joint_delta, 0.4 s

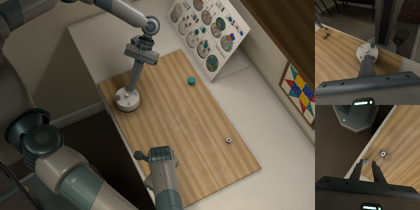R joints 78 81 -109 137 -115 71 -45, 347 -401 56, 0 0 -100, 96 27 0, 35. L joints 80 17 -108 74 132 -78 -110, 507 6 73, -64 -31 -71, -43 90 0, 0. Torso joints 776. Base. Camera 34 -846 1534, 30 42 -86, 79 -61 -2

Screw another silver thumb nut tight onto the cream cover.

R496513499492499494467500 L498499499500498504501500
